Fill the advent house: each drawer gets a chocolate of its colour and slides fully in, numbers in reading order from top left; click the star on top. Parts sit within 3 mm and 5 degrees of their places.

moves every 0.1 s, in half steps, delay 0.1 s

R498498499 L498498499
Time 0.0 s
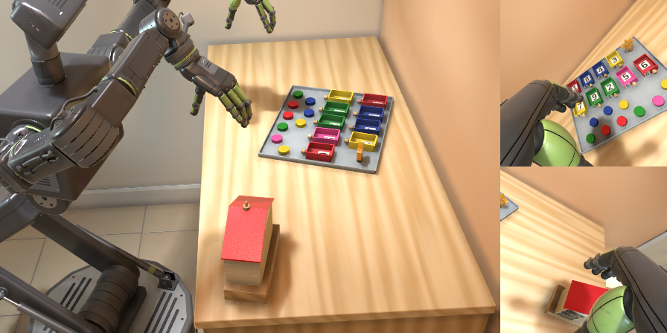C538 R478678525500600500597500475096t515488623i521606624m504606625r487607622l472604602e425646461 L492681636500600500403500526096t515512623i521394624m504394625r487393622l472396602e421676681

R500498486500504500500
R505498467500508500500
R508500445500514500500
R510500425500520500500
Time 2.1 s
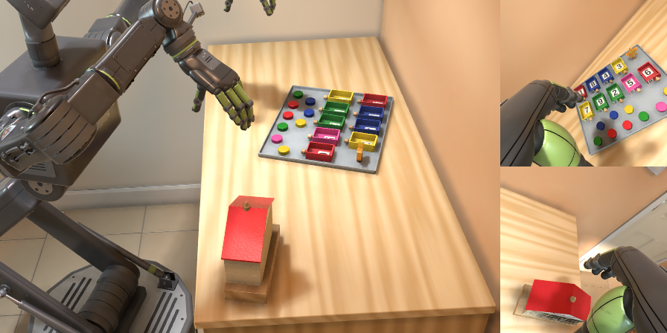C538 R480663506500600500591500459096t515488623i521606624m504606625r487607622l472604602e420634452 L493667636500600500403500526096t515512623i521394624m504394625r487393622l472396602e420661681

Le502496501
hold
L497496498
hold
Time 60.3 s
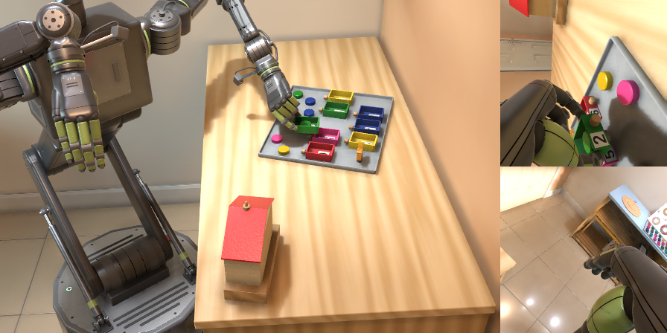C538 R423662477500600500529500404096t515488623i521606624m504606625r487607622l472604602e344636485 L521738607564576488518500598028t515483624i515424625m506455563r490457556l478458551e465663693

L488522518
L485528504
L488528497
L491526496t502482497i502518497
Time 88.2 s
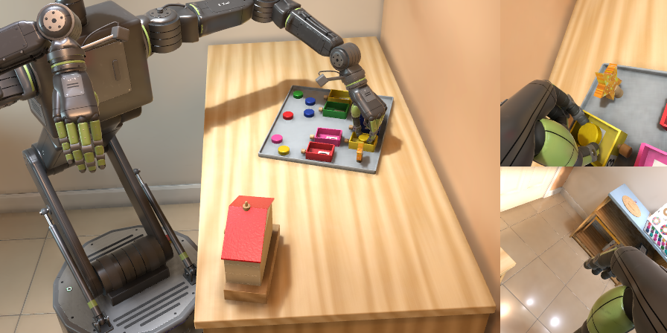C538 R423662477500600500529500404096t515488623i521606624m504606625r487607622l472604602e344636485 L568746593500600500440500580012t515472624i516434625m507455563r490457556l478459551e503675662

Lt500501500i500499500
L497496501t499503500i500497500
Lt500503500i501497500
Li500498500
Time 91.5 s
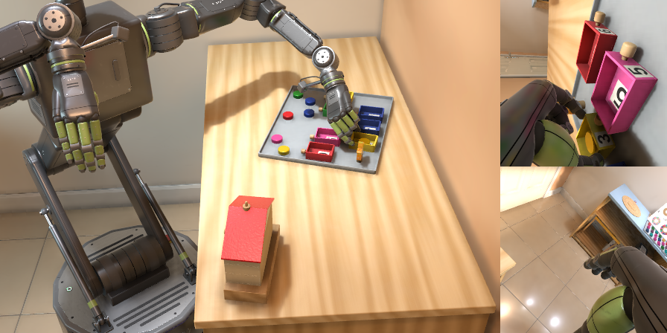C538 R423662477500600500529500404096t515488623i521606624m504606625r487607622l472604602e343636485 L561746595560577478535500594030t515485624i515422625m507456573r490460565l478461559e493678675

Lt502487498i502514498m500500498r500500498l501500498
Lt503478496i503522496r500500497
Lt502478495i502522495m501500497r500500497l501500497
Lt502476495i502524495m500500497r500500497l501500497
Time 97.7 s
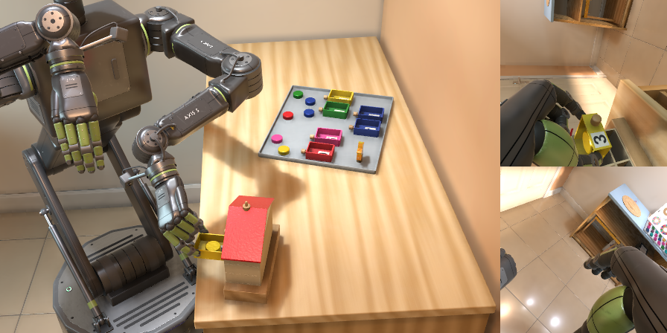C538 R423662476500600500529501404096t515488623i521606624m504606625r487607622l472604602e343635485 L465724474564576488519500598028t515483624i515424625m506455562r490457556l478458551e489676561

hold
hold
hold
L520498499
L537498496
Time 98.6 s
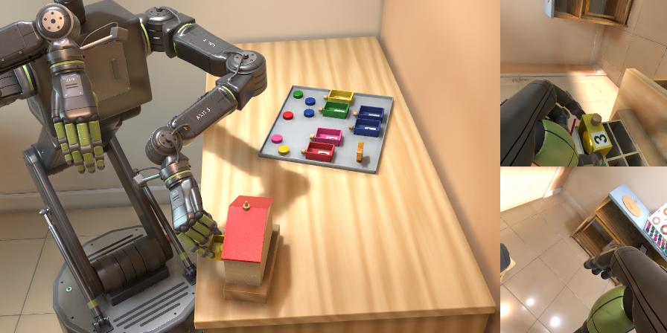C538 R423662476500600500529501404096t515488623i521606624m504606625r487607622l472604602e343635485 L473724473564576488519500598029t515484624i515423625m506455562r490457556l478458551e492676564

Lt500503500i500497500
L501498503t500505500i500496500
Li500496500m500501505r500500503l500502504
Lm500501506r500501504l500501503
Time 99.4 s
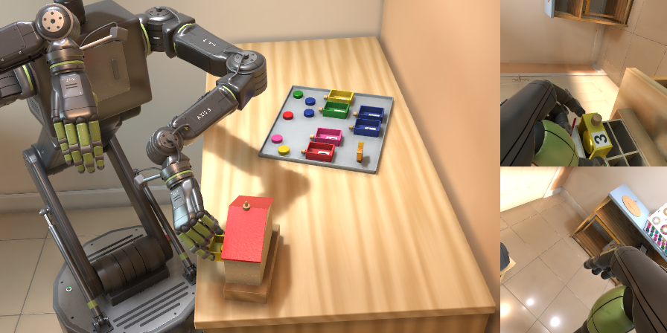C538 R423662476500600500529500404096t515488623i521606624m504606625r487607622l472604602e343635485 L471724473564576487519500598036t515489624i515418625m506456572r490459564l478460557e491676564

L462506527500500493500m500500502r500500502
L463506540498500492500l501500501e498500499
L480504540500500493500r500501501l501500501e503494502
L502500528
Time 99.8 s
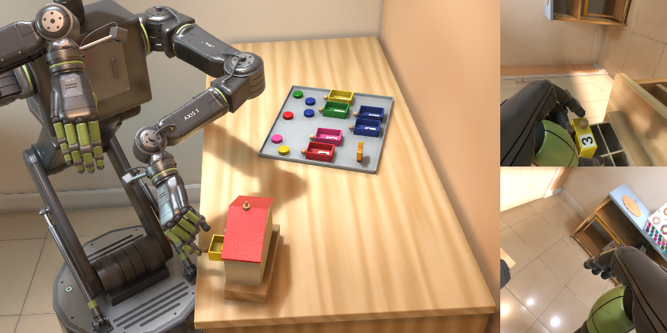C538 R423662476500600500529500404096t515488623i521606624m504606625r487607622l472604602e343635485 L465725480568572487519500598036t515488624i515418625m506456574r490459566l479460559e491676563

L517502514l500501501
L525496503
L529498496
L532498495
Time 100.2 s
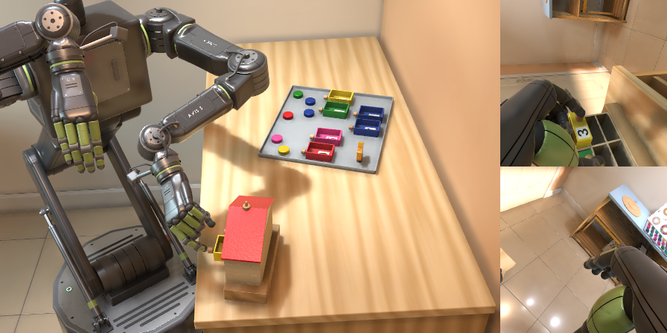C538 R423662476500600500529500404096t515488623i521606624m504606625r487607622l472604602e344636485 L469726481568572488519499598036t515488624i515418625m506456574r490460566l479461560e493676566

L528498498
L517496500
L509496501
L502496501
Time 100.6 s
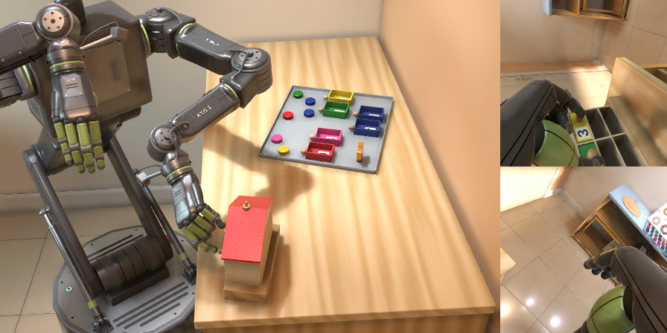C538 R423662476500600500529500404096t515488623i521606624m504606625r487607622l472604602e344636485 L474726480568572488519499598036t515488624i515418625m506456574r490460566l479461560e495676567

L489496505
L477496506
L468496507
L471496507
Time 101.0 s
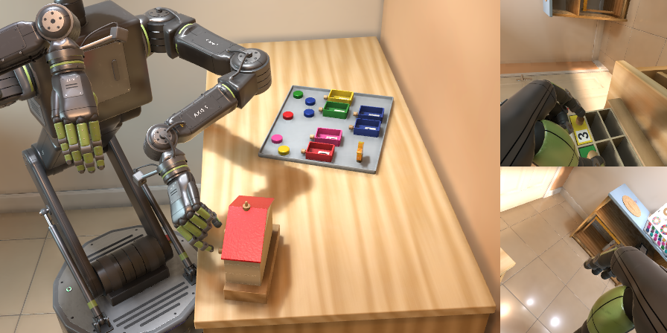C538 R423662476500600500529501404096t515488623i521606624m504606625r487607622l472604602e344636485 L470725481568572488519499598036t515488624i515418625m506456574r490460566l479461560e493676566

L484496506
hold
hold
L505500525501502503500t500495500i500505500
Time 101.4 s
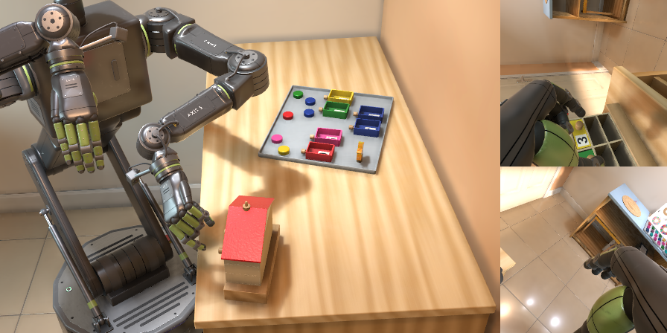C538 R423662476500600500529500404096t515488623i521606624m504606625r487607622l472604602e344636485 L468725481568572488519499598036t515488624i515418625m506456574r490460566l479461560e493676565

L510502553500502507500
L521504587500502510500t500495500i500505500e551496564
L528506611503504514500t500499500i500502500
L533508625503506517500t501492499i501509499m500500498r500499499l500499499
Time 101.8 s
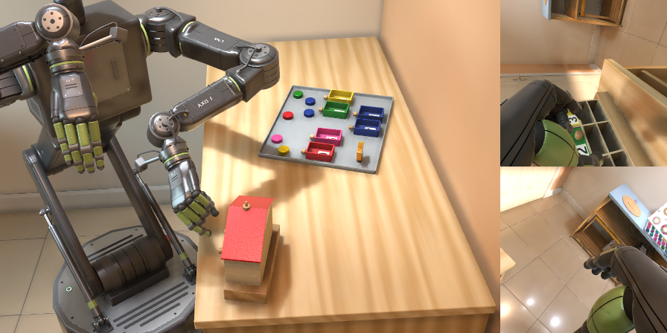C538 R423662476500600500529500404096t515488623i521606624m504606625r487607622l472604602e343635485 L471726497562577487522500598028t515483624i515423625m506456574r490460566l479461560e503676578

L536512629505504518500t500497500i500504500m500500499r500499500l500499500
L541512628506504516500t501490499i501510499m500500498r500500498l500500498e551496642
L545512625506504516500t499503501i499496501m500500501r500500501l500500501e538494654
L548510625506504516500i499495500e521492667
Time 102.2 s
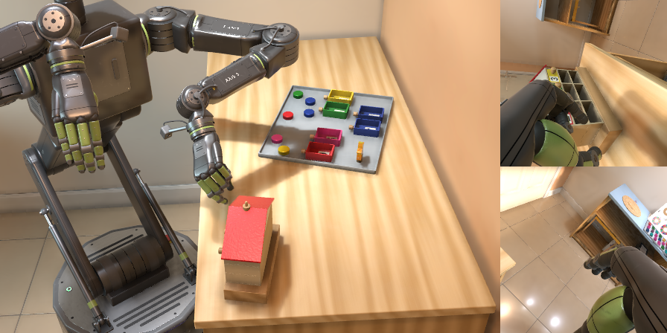C538 R423662477500600500529501404096t515488623i521606624m504606625r487607622l472604602e343635485 L479729525552585487525500597018t516476624i516431625m506456573r490460565l478461559e514676609

L552510625508504517500r500500501e500488674
L556510623508506517500t500502500i500498500e478486684
L558512620508506517500e456490681
L561512619506504516500e435492666
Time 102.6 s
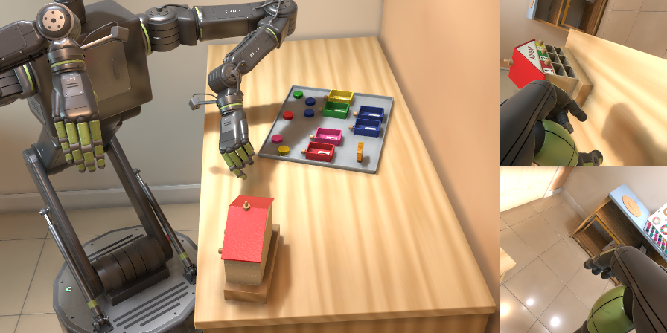C538 R423662477500600500529500404096t515488623i521606624m504606625r487607622l472604602e343635485 L491732551540591489529499596026t515482625i515425625m506456574r490460566l478461560e510674648

L561510619506504516500e420490649
L561510617508504517500e413490624
L561510617508506517500e417494601
L561510617505506518500e423498578
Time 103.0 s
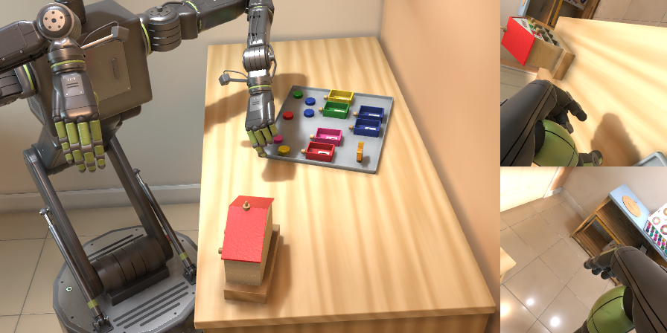C538 R423662477500600500529500404096t515488623i521606624m504606625r487607622l472604602e344635485 L504735577528596492532499595026t515482625i515425626m506456574r490460566l478461560e492672676

L558510617505506518500e432500560
L559508616506506516500e447504542
L559508616508506517500e462508527
L559510616508506517500e477508516
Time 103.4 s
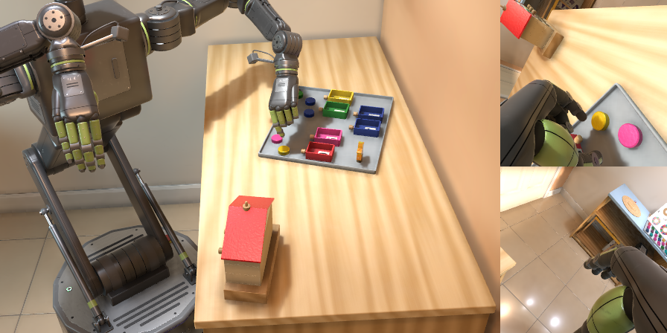C538 R423662477500600500529500404096t515488623i521606624m504606625r487607622l472604602e344635485 L517737602516599494535500594026t515482625i515425626m506456574r490460566l478461560e480673686

L559510616508506517500e492508504
L558510610506506516500
L554508602507506515500
L541508581507504512500
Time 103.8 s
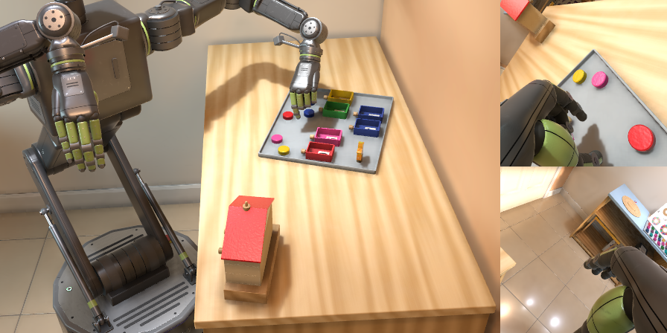C538 R423662477500600500529500404096t515488623i521606624m504606625r487607622l472604602e343635484 L530740626504600497538501592026t515482625i515425626m506456574r490460566l478461560e479674686

L527504552504504508500
L515502525
hold
L498498499
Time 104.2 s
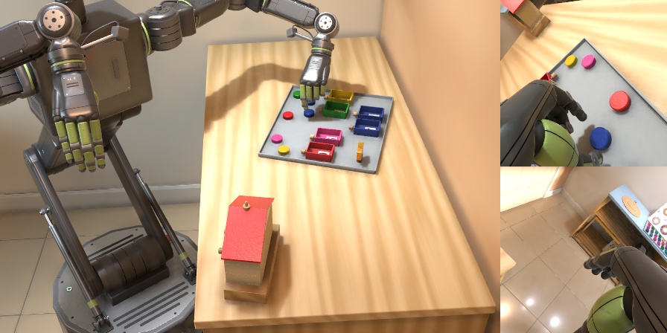C538 R423662477500600500529500404096t515488623i521606624m504606625r487607622l472604602e343635484 L534741634500600498540501592026t515482625i515425626m506456574r490460566l478461560e481674685

L497496498502500501500
hold
L498500499
L498514499503500499500
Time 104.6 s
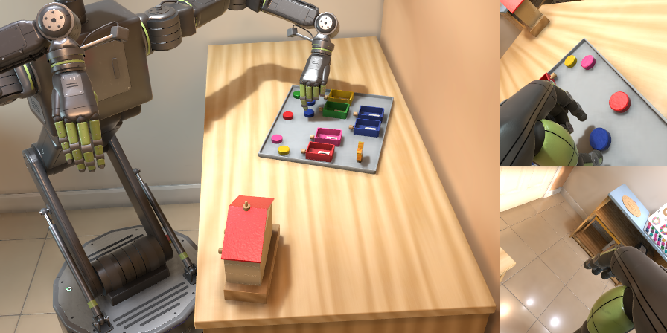C538 R423662477500600500529500404096t515488623i521606624m504606625r487607622l472604602e343635484 L533741634500600499540501592026t515482625i515425626m506456574r490460566l478461560e482674685

L498528499t500493500i500506500
L498534499503500499500t500497500i500503500
L498528499t500492499i500507499m500500499r500500499l501500499
L498516499t500495500i500506500m500500501r500501500l501500500
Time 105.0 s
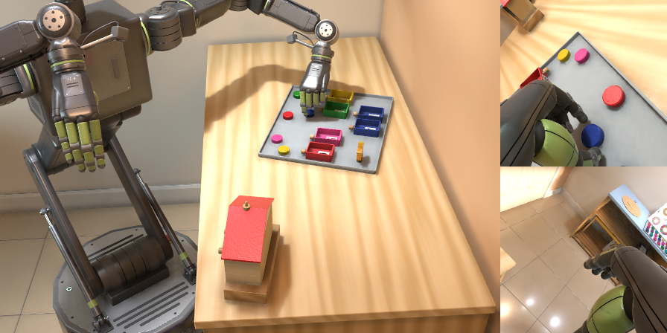C538 R423662477500600500529500404096t515488623i521606624m504606625r487607622l472604602e343635484 L533748634500600501540499592019t515477624i515429625m506456574r490460566l479461560e483674683

Lm500500501r500500501
Lt500501500i500499500
Lt500496499i500504499m500500499r500500499l500500499
L498498499t501490497i501510497m500500497r500500497l500500497
Lt501487496i502514496
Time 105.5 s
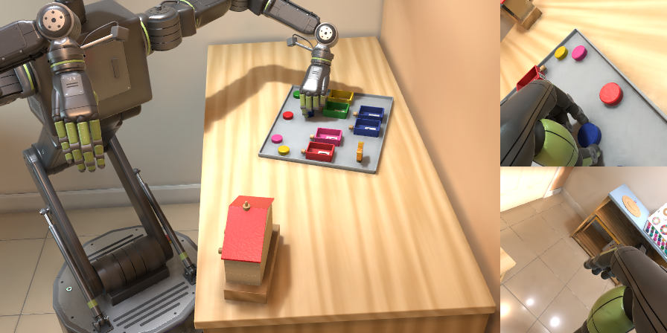C538 R423662477500600500529500404096t515488623i521606624m504606625r487607622l472604602e343635484 L533748634500600501540499592013t515473624i515433625m507456573r490460565l479460559e483674683

Li502512497m500500497r500500497l501500497
Lt501487497i502513497m500500497r500500497
L497498498m500500497r500500497l500500498
L496498495m500500497r500500497l500500498
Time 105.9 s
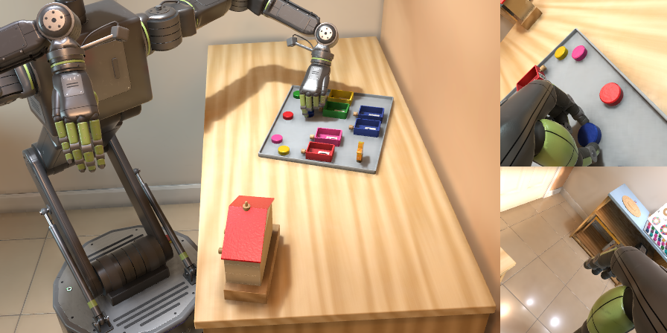C538 R423662477500600500529500404096t515488623i521606624m504606625r487607622l472604602e343635484 L533748634500600501540499592012t515473624i516434625m507456569r490460561l479460555e483674683

Lm500500497r500500497l500500498
hold
Lm500500497r500499498l500499498
hold
L498488499
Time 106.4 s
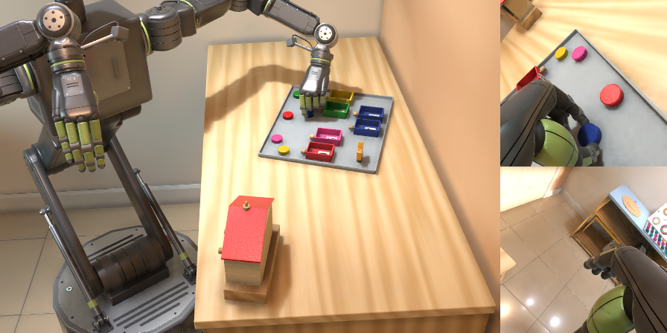C538 R423662477500600500529500404096t515488623i521606624m504606625r487607622l472604602e343635484 L533748633500600501540499592012t515473624i516434625m507456565r491460558l479460553e483674683

L498468499m500499498r499499499l500499499
L509452494500492500500
L528446483500476500500
L548450472500460500500r500499499
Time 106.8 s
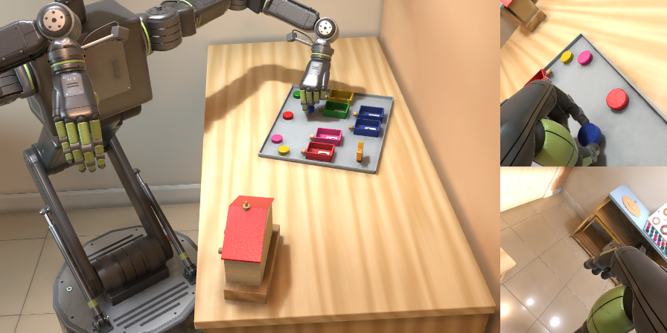C538 R423662477500600500529500404096t515488623i521606624m504606625r487607622l472604602e343635484 L535741632500600501536499593013t515473624i516434625m507455563r490459557l478459552e483674684

L562464462500448500500
L572478455500440500500
L579488452500438500500
L578498454500438500500
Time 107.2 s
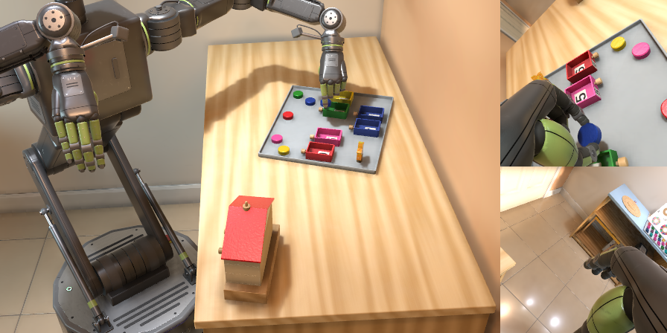C538 R423662477500600500529500404096t515488623i521606624m504606625r487607622l472604602e343635484 L549735624499600501496499600013t515473624i516434625m507455563r490458556l478459551e488673680

L571504459499440497500
L565510462499440497500
L564512464499442497500
L556514468501450498500
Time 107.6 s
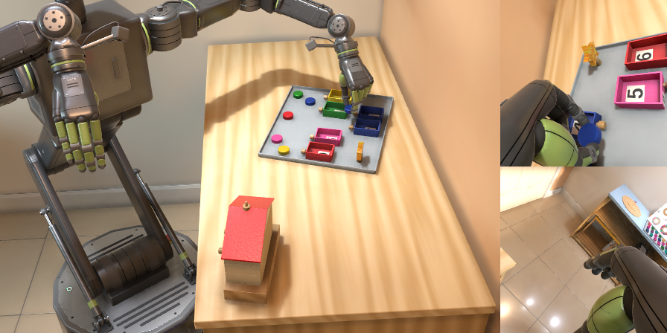C538 R423662477500600500529500404096t515488623i521606624m504606625r487607622l472604602e343635484 L565737615499600500453499588013t515472624i516434625m507455563r490458556l478459551e494672674

L541512475501464498500
L525506485501478498500
L509500494499490497500
hold
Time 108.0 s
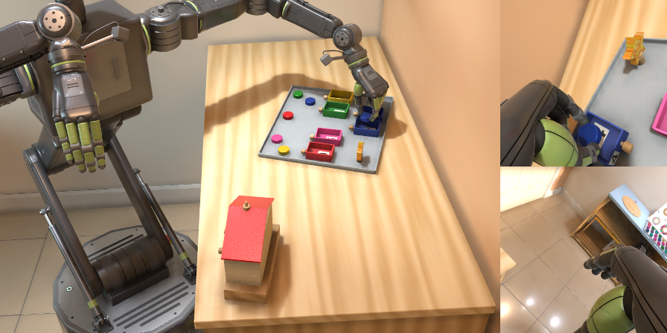C538 R423662477500600500529500404096t515488623i521606624m504606625r487607622l472604602e343635484 L573739610499600500434499575013t515472624i516434625m507455563r490458556l478459551e497672670

hold
L497498501
hold
L498500499
L499512497500502500500
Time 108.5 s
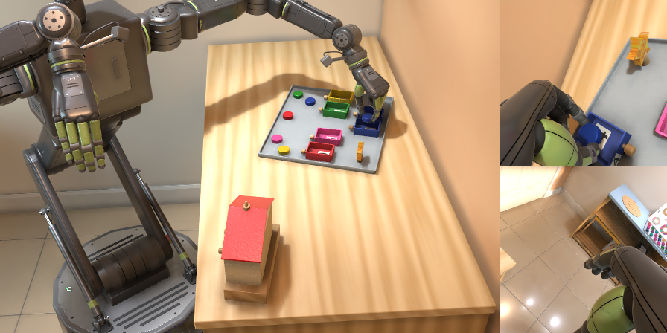C538 R423662477500600500529500404096t515488623i521606624m504606625r487607622l472604602e343635484 L573739610500600500434500575013t515472624i516434625m507455563r490458556l478459551e497672670

L499524494500504500500
L499532494501504498500
L498530499t501490498i501510497r500499499
L498518499500500500500t500496499i500504499r500499500
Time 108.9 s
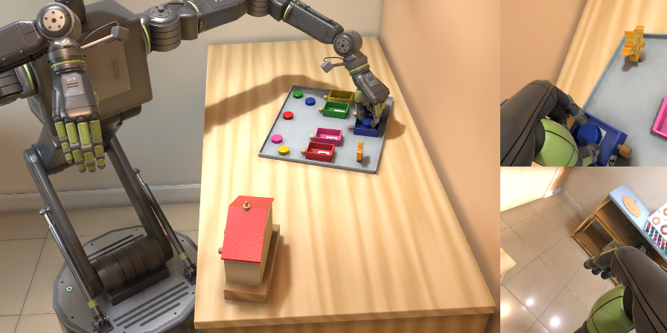C538 R423662477500600500529500404096t515488623i521606624m504606625r487607622l472604602e343635484 L573745610500600500435500576013t515473624i516434625m507455563r490458556l478459551e499673667

Lt500501500i500499500r500501500
Lt500503500i500497500r500501500
Lt500503500i500497500
hold
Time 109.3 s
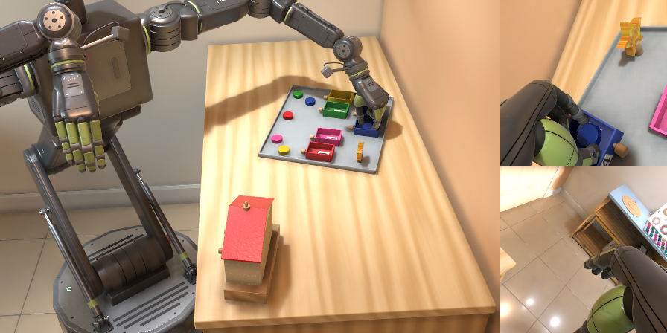C538 R423662477500600500529500404096t515488623i521606624m504606625r487607622l472604602e343635484 L573747610500600500435500576016t515475624i515431625m507455563r490458556l478459551e499673667

hold
hold
L497474501
L496454502501504496500t500505500i500494500m500500502r500500502l500501501
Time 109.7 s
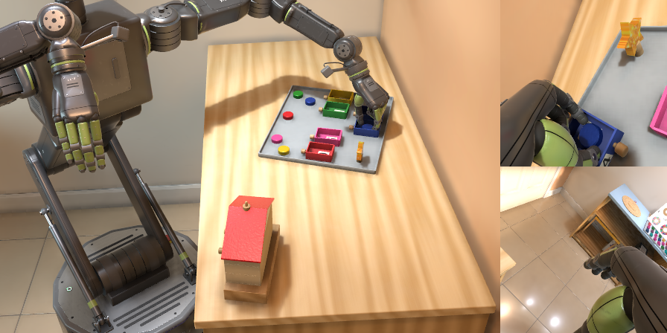C538 R423662477500600500529500404096t515488623i521606624m504606625r487607622l472604602e343635484 L573745610500600500435500576018t515476624i515430625m507455563r490458556l478459551e499673668

L488460504503518485500t500512500i500488500m500501506r500501504l500501504
L482476505505534475500m500502507l500501503
Re500500500 L481486504507544468500m500501507r500501506l501501506e476504527
L481494504508548464500i500498500m499500505l501501504
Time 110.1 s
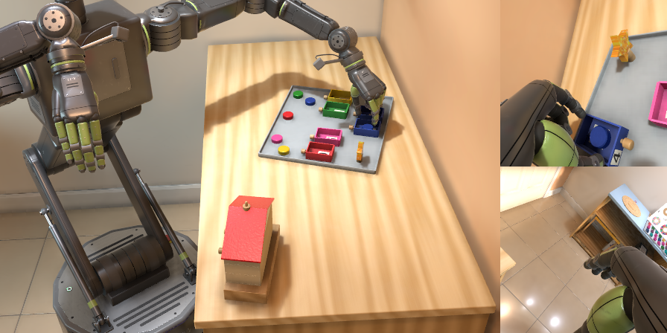C538 R423662477500600500529500404096t515488623i521606624m504606625r487607622l472604602e343635484 L571739610516599502454506589034t515488624i515419625m507457570r490460561l478460556e495672673

L479498503508548464500r500500504l501501504
L478500507508548464500m500500502
L478500507506550463500r500500502l500500501
L478500507508550464500
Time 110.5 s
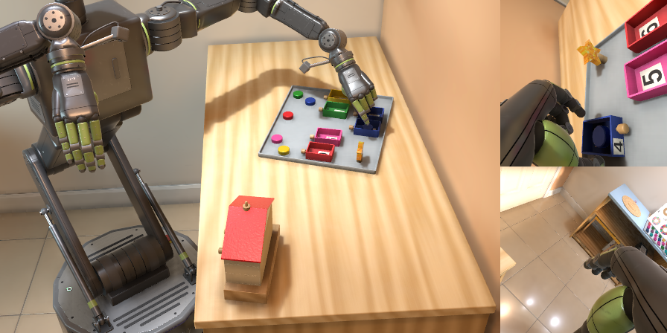C538 R423662477500600500529500404096t515488623i521606624m504606625r487607622l472604602e343635484 L568739611542590496491509599036t515489624i515418625m506457574r490460565l479461560e489674678

L481502506508548464500
L482502505507546466500
L485500504505536475500
L491498503505524482500
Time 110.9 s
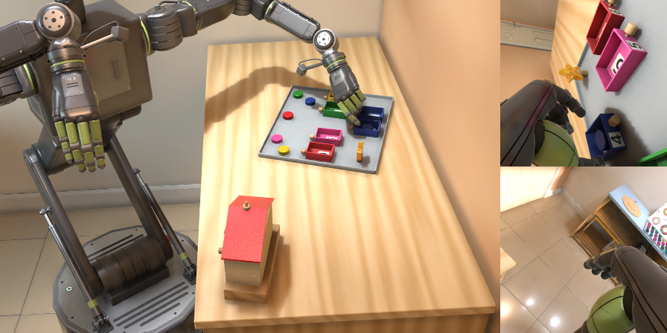C538 R423662477500600500529500404096t515488623i521606624m504606625r487607622l472604602e343635485 L565740612559579484524502597036t515489624i515418625m506457574r490460566l479461560e485678682

L494498501
L497498501499504497500
hold
L500498500500500500500
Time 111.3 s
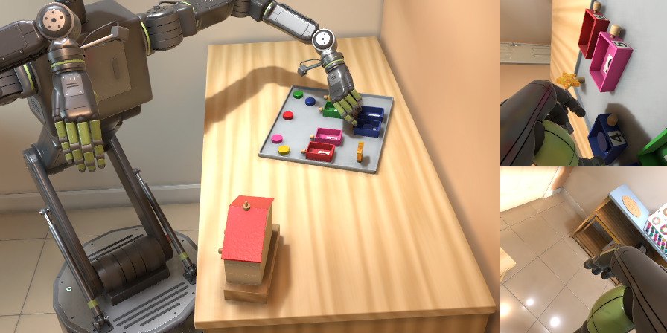C538 R423662477500600500529500404096t515488623i521606624m504606625r487607622l472604602e343635485 L565739612562576481529500596036t515489624i515418625m506457574r490460566l479461560e484679682

L500500500
L504512498502500501500
L508526496502502501500t500494500i500506500
L505532496t500497500i500503500
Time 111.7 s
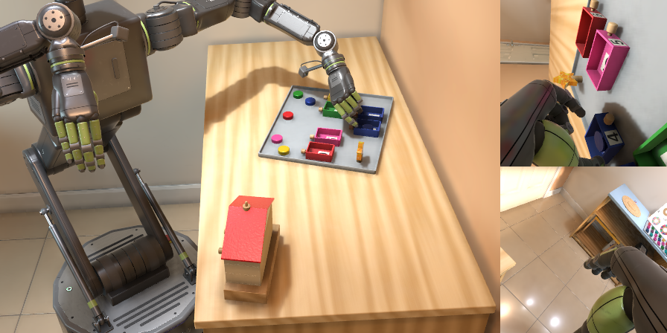C538 R423662477500600500529500404096t515488623i521606624m504606625r487607622l472604602e343635485 L566743612561577481530500595034t515487624i515419625m506457574r490460566l479461560e486679681

L502528497t501490499i501510499m500500498r500500498l500500499
L500516500t500501500i500501500m500499500r499500500l501500500
Lt501493499i501509499r500500499l500500499
Lt501484498i501517497m500500497r500500497l500500498
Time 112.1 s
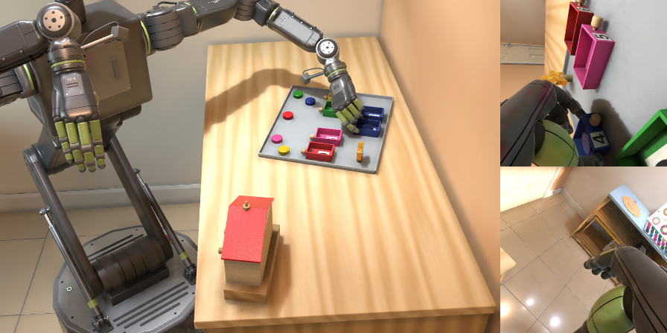C538 R423662477500600500529500404096t515488623i521606624m504606625r487607622l472604602e343635484 L566747612561577481530500595031t515485624i515422625m506456574r490460565l479461559e487680679

Lt502477496i502523495l501500497
Lt502477496r500500497
Lt502476495i503523495m500500497r500500497l501499498
L498494499m500500497l500500498
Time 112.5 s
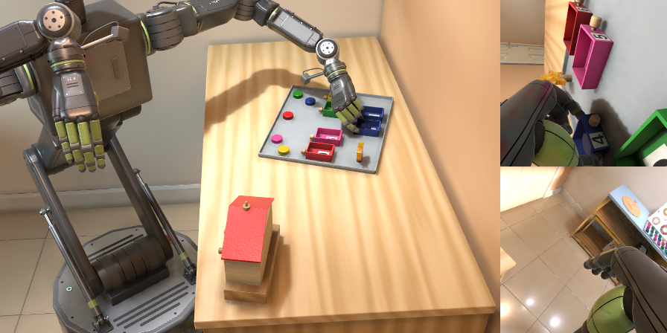C538 R423662477500600500529500404096t515488623i521606624m504606625r487607622l472604602e343635485 L566747612561577481530500595028t515484624i515424625m506456569r490460561l479461556e488680679

L497478501m500500497r500500497l500500498
L492460497m500500497l500500498
L474450482
L452452464500498500500m500500497r500499498l500499498
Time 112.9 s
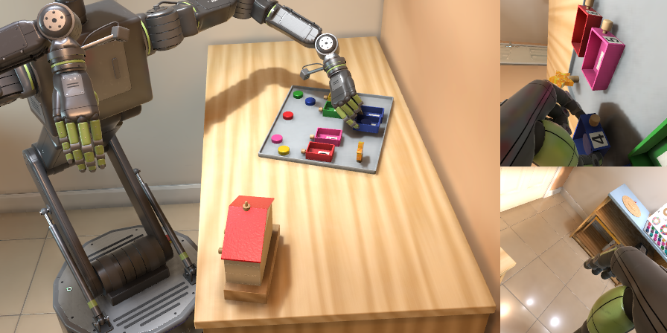C538 R423662477500600500529500404096t515488623i521606624m504606625r487607622l472604602e343635484 L564740610561577481530500595028t515483624i515424625m506456566r490460559l479460553e485678681

L434466448
L423480440500498500500e488478511
L418490436501498498500m500499499r499499499l500499499e495472507
L420494436501496498500e501466498
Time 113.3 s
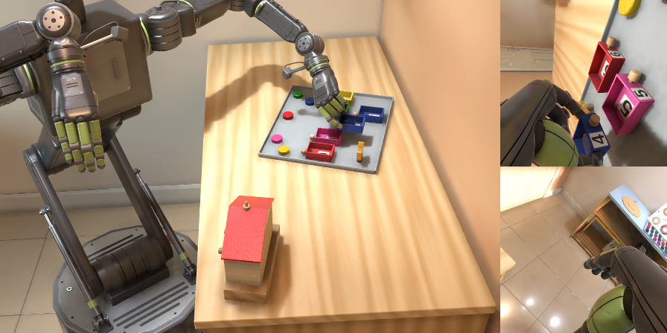C538 R423662477500600500529500404096t515488623i521606624m504606625r487607622l472604602e343635485 L548736598562577482529499596028t515483624i515424625m506456563r490459557l478459552e483673684

L428494439
L433494442r500498499
L436494442497498501500
L438496438
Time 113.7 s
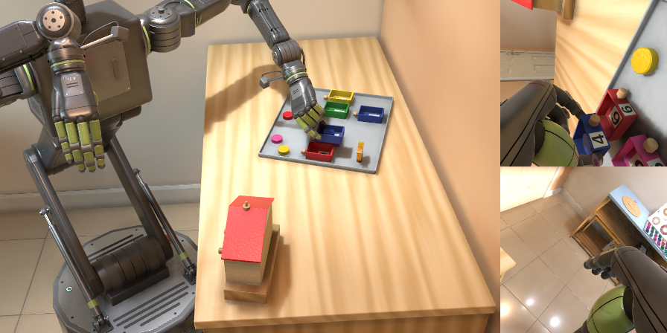C538 R423662477500600500529500404096t515488623i521606624m504606625r487607622l472604602e344635485 L533735586562577483528500596028t515483624i515424625m506455563r490457556l478459551e485670682

L440494435500496500500
L444492433500496500500
L443492427
L440494421498498499500
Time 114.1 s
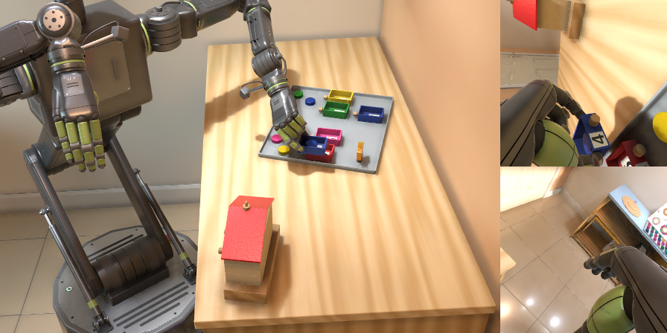C538 R423662477500600500529500404096t515488623i521606624m504606625r487607622l472604602e344635485 L521734571562577484526500597028t515483624i515424625m506455563r490457556l478459551e494674674

L433494413498496499500
L428492407e576492385
L421492403500498500500e574486359
L415492401498498499500e562488339
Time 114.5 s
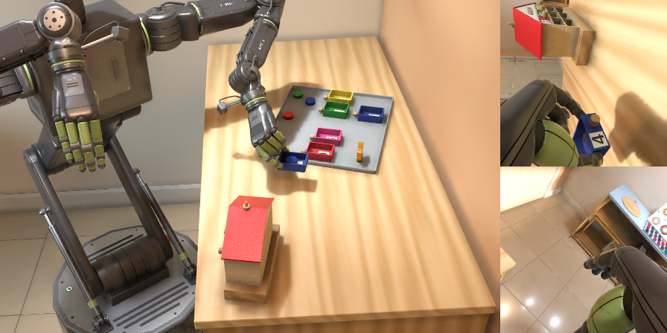C538 R423662477500600500529500404096t515488623i521606624m504606625r487607622l472604602e344635485 L506733552563576485524500597028t515483624i515424625m506455563r490457556l478459551e509672649

L407494405498496499500
L400492409
L399494417500498500500
L401494425e483508341
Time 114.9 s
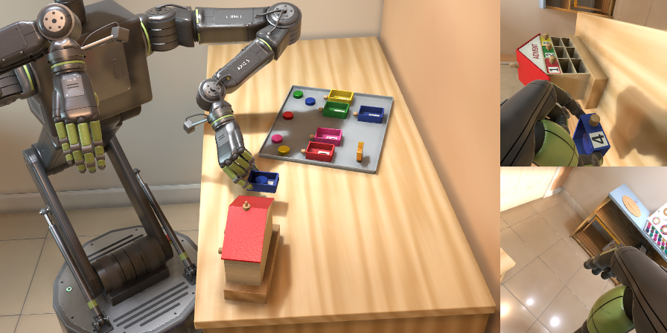C538 R423662477500600500529500404096t515488623i521606624m504606625r487607622l472604602e344635485 L486732532564576486522500598028t515483624i515424625m506455563r490457556l478459551e515673613

L407494431500498500500e470504353
L416492435e460506374
L429494437499498502500e456506395
L441494438
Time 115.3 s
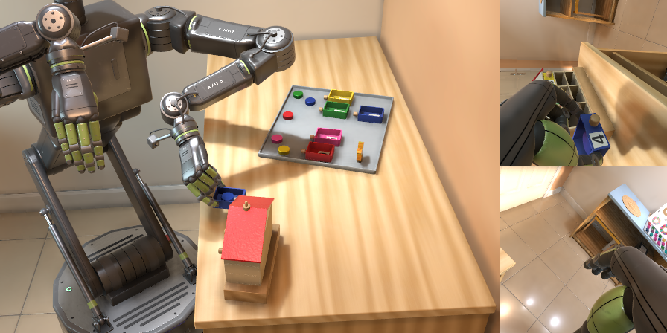C538 R423662476500600500529500404096t515488623i521606624m504606625r487607622l472604602e343635485 L468731517564576487520500598028t515483624i515424625m506455563r490457556l478459551e507674585

L456494436500498500500
L475494434
L498496450
L521496473
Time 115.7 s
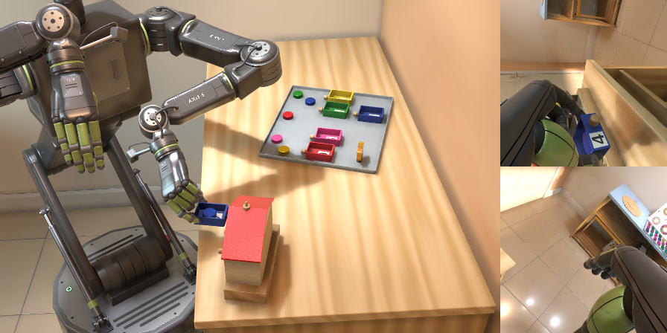C538 R423662476500600500529501404096t515488623i521606624m504606625r487607622l472604602e343635485 L462731504564576488519499598028t515483624i515424625m506455563r490457556l478459551e500675573

L526496491
hold
L503498502498500499500
hold
